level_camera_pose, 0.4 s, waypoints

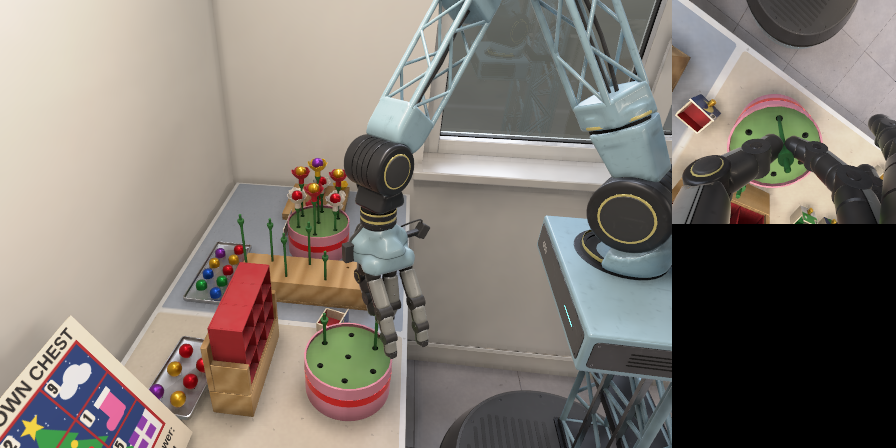R 78 611 659, 4 99 -9, 43 -10 -90, 0, tips 0 -13 175, 30 95 176, 0 10 178, -30 95 176. Base. Camera 786, 0 54 84, 100 0 0
R520653415504599491543490410000t500500500i500500500m500500500r500500500 B500500500

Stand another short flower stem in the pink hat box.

R520660415505600492543491410000t500513494m500478488
